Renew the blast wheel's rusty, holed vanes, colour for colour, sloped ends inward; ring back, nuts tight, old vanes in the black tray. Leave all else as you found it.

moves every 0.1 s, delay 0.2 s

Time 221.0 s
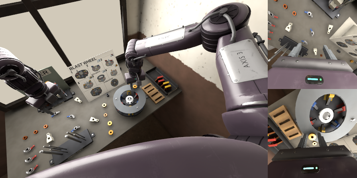C556 R502645353500600500413500452036e559537322 L406626311500600500541500591078e375531248

R501499500500445500500e499500500
R501499499500445500500e497504501
R501499499500445500500
R502499499500445500500e497499500
R501499499500445500500e498505501
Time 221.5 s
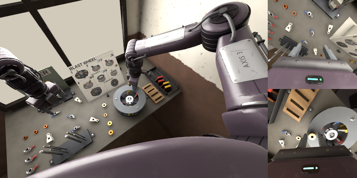C556 R502645353500600500488500401036e559537322 L406626311500600500541500591078e375531248

R502500499499457500500
R501500499500480500500
R501499500500495500500
hold
hold
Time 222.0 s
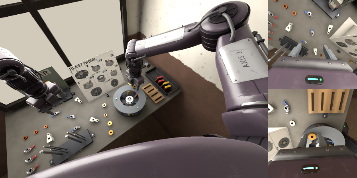C556 R502645353500600500564500423036e558536322 L406626311500600500541500591078e375531248

R501500499500501501464
hold
R501499499500500500500
hold
R501499499
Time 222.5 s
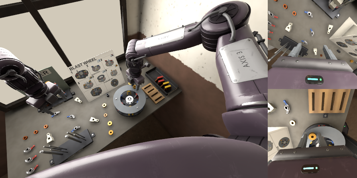C556 R502645353500600500564500423034e558536322 L406626311500600500541500591078e375531248

hold
R501499499500513500500
R501499499500536500500
R501499499501551500500
R501499499500556500500
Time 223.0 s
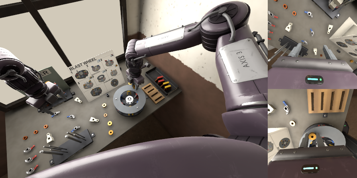C556 R502645353500600500551500414026e559538322 L406626311500600500541500591078e375531248

R501499499500557500500
R501499499500557500500
R501499498500556500500
R501499498500556500500
R501499498500557500500e501509501
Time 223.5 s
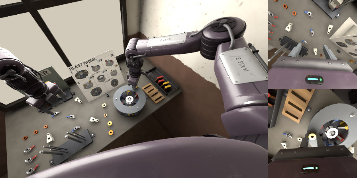C556 R502645353500600500449500414026e563546322 L406626311500600500541500591078e375531248

R501499498500557500500e498504500 Le501499503
R501499498500557500500e496500500 Le501500503
R501499498500557500500e496501500 Le501500503
R501499498500556500500e496500501 Le501500503
R501499498500556500500
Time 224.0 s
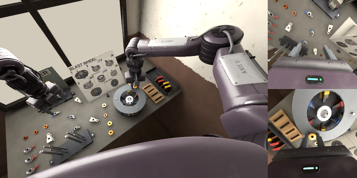C556 R502645353500600500400500505026e564549322 L406626311500600500541500591078e375531248

R501499498500557500500e496501501 Le501500503
R501499498500557500500e495498501 Le501501504
R501499498500557500500e495500501 Le501502504
R501499498500557500500e496502500 Le501502504
R501499498500557500500e496502500 Le502497504
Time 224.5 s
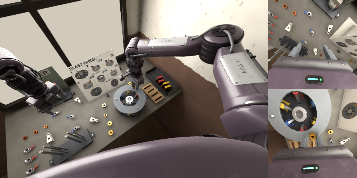C556 R502645353500600500447500585026e564549322 L406626311500600500541500591078e375532248

R501499499500556500500e497501501
R501499499500556500500e497503501
R501499499500557500500e497501501
R501499499500557500500e497502501
R501499499500557500500
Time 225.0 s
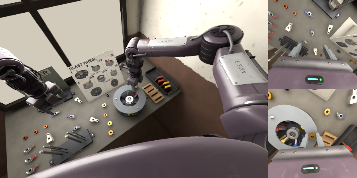C556 R502645353500600500559500581026e564549322 L406626311500600500541500591078e375531248

R501499499500544500500
R501499499500521500500
hold
hold
R501499499500500500510
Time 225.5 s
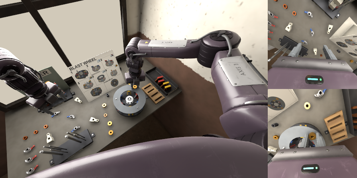C556 R502645353500600500598500520026e565552322 L405626311500600500541500591078e375531248

hold
hold
hold
hold
hold
R501500499500496500500e496496500
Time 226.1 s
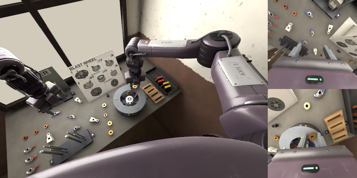C556 R502645353500600500598500520036e565552322 L406627311500600500541500591078e375531248

R501500499500476500500e495492502
R501499499500455501500
R502499498500446500500
R501498499500444500500e494486501
R501500499500443500500
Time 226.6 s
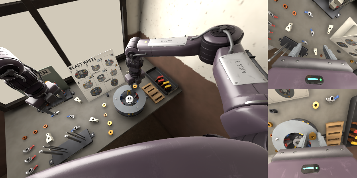C556 R502645353500600500572500570036e564547323 L406626311500600500541500591078e375531248

R502500500500444500500
R501500499500444500500e492486499
R501499499500443500500
R502498499500444500500
R501498499500444500500
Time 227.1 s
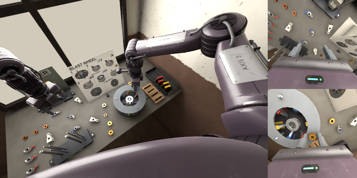C556 R502645353500600500482500598036e561541322 L405626311500600500541500591078e375531248

R501500499500444500500e493494500
R501500499500444501500e496501501
R502500499500444500500e499501500
R501500499500444500500e498501500
R500499499500444500500e497503501
